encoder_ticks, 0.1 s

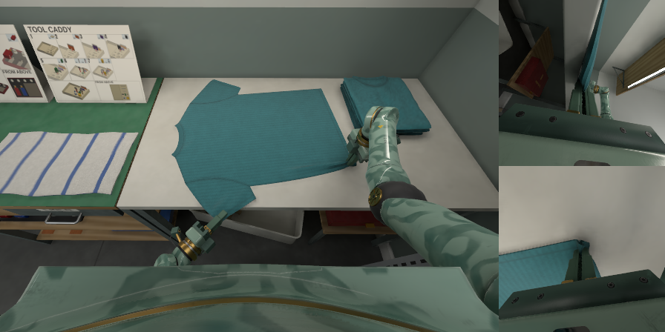R joints 41 7 19 49 140 106 30, 520 -377 818, -1 0 -100, -99 -13 1, 4. L joints -22 -2 -2 83 132 -53 -26, 315 84 812, 76 -65 -8, 10 0 100, 3. Torso joints 422. Base. Head 0 58. Camera 108 0 1445, 53 0 -85, 0 -100 0
2512,2124,2268,2608,3641,3250,2393,4,1792,2030,2022,2993,3552,1449,1748,3,422,0,0,2048,2049,2709

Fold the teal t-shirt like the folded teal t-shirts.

2483,2121,2266,2662,3638,3280,2378,0,1770,2065,1987,3049,3497,1520,1828,1,422,0,0,2048,2048,2709
